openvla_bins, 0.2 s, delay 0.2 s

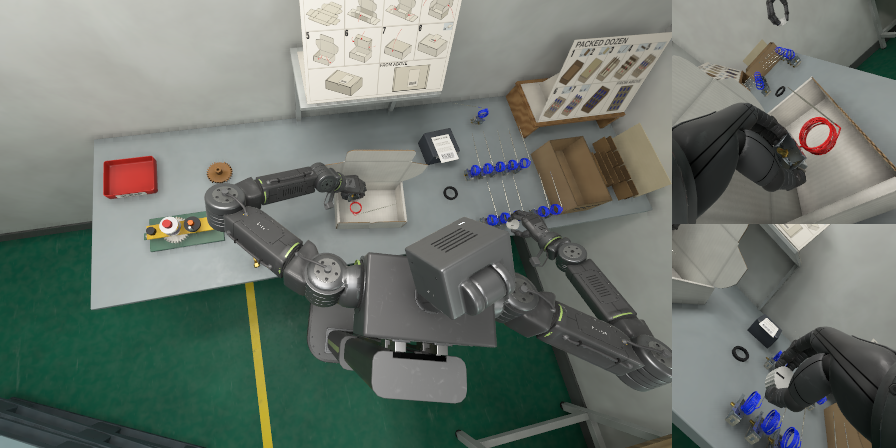R 592 2 1050, -20 -4 98, -29 -95 -10, 25, tips 13 19 104, 18 55 105, 3 58 105, -11 51 102, -24 54 92. L 63 -97 1094, 6 27 96, -98 18 1, 33, tips 13 -11 104, 18 -57 106, 4 -56 105, -10 -63 102, -23 -53 92. Base. Camera 1133, 9 -29 -95

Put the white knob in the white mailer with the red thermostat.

128 128 128 128 128 128 34 128 128 128 128 128 128 128 128 128 128 128 128 128 128 128 128 128 128 128 128 128 58 128 128 128 128 128 128 128 128 128 128 128 128 128 128 128 128 128 128
